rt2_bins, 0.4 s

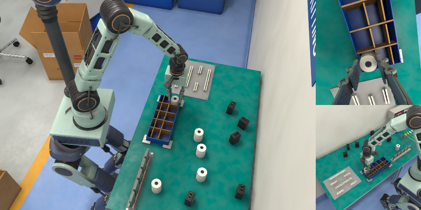R 385 206 870, 0 0 -100, -99 16 0, 38. Base. Camera 405 -733 2000, -7 61 -79, 99 11 0

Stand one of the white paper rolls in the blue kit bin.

0 127 128 127 128 128 126 151 128 128 128
